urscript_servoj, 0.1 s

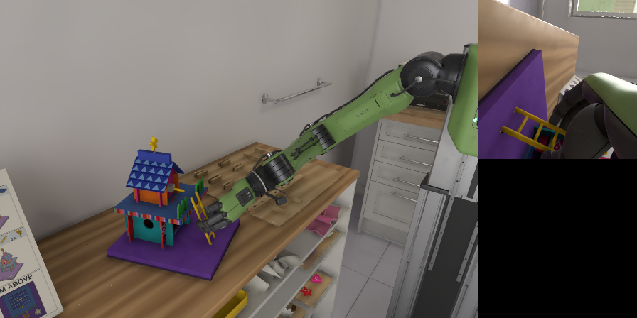R joints -5 48 102 -46 -13, 518 -505 957, 30 -78 -55, 93 36 0, 32, tips 15 23 125, 23 69 125, 6 69 125, -10 42 56. Torso joints 765. Base. Camera 1058 -1 1439, -73 -55 -39, -61 79 3
servoj([-0.0823, 0.8356, 1.7858, -0.7954, -0.2342])
rq_move(171)
set_thumb([0.015, 0.023, 0.125])
set_index([0.023, 0.069, 0.125])
set_middle([0.006, 0.069, 0.125])
set_ring([-0.010, 0.042, 0.056])
set_torso([0.765])
set_base([0.000, 0.000, 0.0000])

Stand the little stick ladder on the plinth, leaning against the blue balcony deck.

servoj([-0.0820, 0.8331, 1.7846, -0.7946, -0.2364])
rq_move(209)
set_thumb([0.015, 0.025, 0.125])
set_index([0.023, 0.068, 0.125])
set_middle([0.006, 0.068, 0.125])
set_ring([-0.010, 0.043, 0.056])
set_base([0.000, 0.000, -0.0001])
